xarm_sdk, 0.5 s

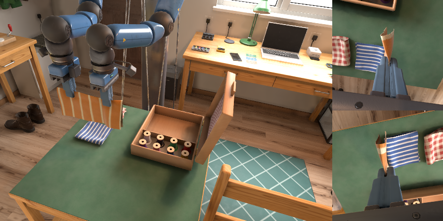R 592 -93 1016, -1 0 -100, -100 0 1, 2. L 591 50 1016, 0 0 -100, 100 0 0, 2. Base. Camera 1122 377 1465, -77 -17 -62, -28 96 8
right.set_servo_cartesian([591.8, -92.5, 1016.4, 179.6, -0.1, -90.0])
right.set_gripper_position(19)
left.set_servo_cartesian([591.3, 49.6, 1016.0, -179.8, -0.1, 89.9])
left.set_gripper_position(19)
base.move(0.0, 0.0, 0.0)

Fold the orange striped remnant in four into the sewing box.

right.set_servo_cartesian([580.7, -92.7, 1004.6, 179.5, -0.1, -90.0])
right.set_gripper_position(28)
left.set_servo_cartesian([579.8, 49.6, 1003.9, -179.8, -0.1, 89.9])
left.set_gripper_position(28)
base.move(-0.1, 0.0, 0.0)
